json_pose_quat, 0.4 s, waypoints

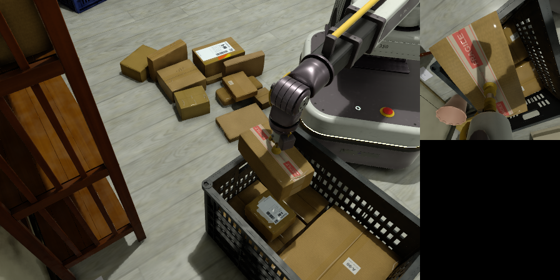R 580 -331 422, -1 0 -100, -51 86 0, 0. Camera 1126 -390 1117, -61 -13 -78, -20 98 -1
{"arm": {"position": [0.580, -0.331, 0.422], "rotation": [0.003, 0.263, -0.965, 0.002], "gripper": 0.000}}

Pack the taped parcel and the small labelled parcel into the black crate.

{"arm": {"position": [0.667, -0.208, 0.370], "rotation": [0.000, 0.321, -0.947, 0.000]}}
